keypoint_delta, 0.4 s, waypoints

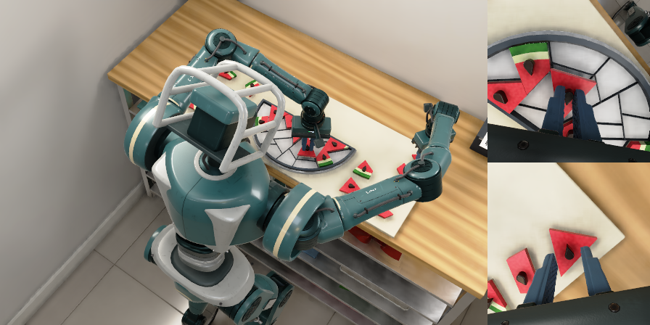R 552 1469 974, 0 100 0, 93 0 36, 30. L 196 1455 1000, -1 100 -1, -100 0 6, 11. Base. Camera 1521, 0 84 54, 100 0 0

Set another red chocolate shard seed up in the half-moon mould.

R501513500500501501500501501 L500515500504500499495500500
